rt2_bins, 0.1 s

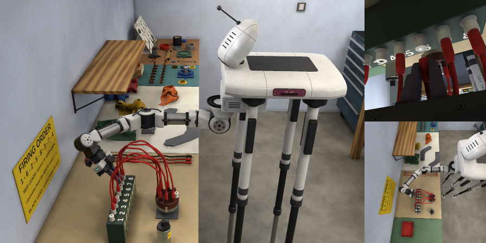R 687 316 167, -65 12 -75, -17 -99 -1, 12. Base. Camera 344 1630 1202, 4 -87 -49, -100 -5 0

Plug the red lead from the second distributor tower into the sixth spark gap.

0 128 128 127 128 126 128 255 128 128 128
